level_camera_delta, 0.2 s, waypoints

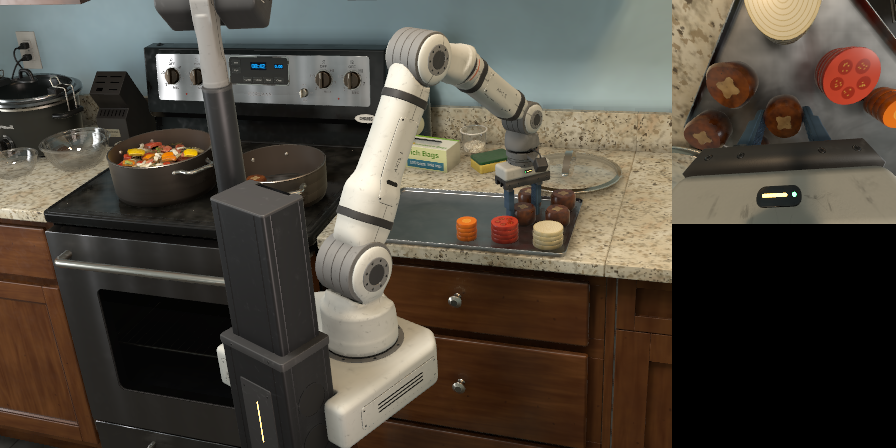R 332 894 1864, 0 100 0, -94 0 -35, 52. Base. Camera 923, -4 43 90, 100 10 0

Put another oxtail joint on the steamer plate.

R498478501500500500497 B500500500
